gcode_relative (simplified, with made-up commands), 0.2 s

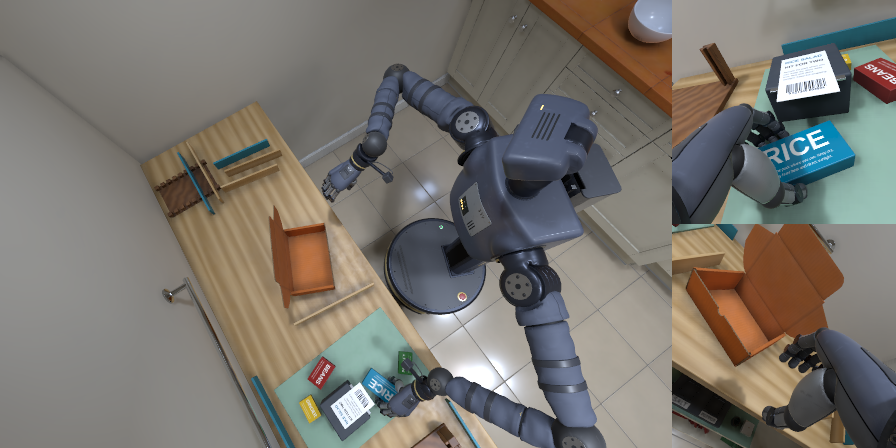R 468 -191 993, 16 -2 -99, 89 43 14, 60, tips 15 9 125, 21 84 126, 4 84 126, -12 84 122, -28 87 110. L 446 457 828, 35 -19 -92, -70 -70 -13, 57, tips 16 -7 124, 21 -81 125, 4 -77 126, -13 -77 122, -27 -77 109. Base. Camera 512 248 1995, -1 -31 -95, -98 18 -5

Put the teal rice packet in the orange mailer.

T1 G91 G1 X0.0 Y0.0 Z0.0 A0.0 B0.0 C0.0 S59.9
T2 G91 G1 X0.0 Y0.0 Z0.0 A0.0 B0.0 C0.0 S40.8
T2 M100 (thumb) 1.1 -9.9 0.0
T2 M100 (index) 0.0 5.9 0.0
T2 M100 (middle) -0.1 -3.0 -0.8
T2 M100 (ring) 0.0 1.4 0.0
T2 M100 (little) -0.1 -1.9 0.0
